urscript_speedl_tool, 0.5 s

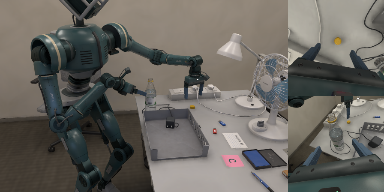R -40 528 1234, 67 50 55, 63 0 -77, 100. L 288 609 1349, 1 100 1, -90 1 -43, 95. Camera 1443, -1 41 91, 100 1 0

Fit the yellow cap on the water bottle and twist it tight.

speedl(in_tool([-0.014, 0.002, 0.054, 0.00, 0.00, 0.00]), a=5) # right
rq_move(42) # right
speedl(in_tool([0.008, 0.006, 0.046, 0.00, 0.00, 0.00]), a=5) # left
rq_move(127) # left
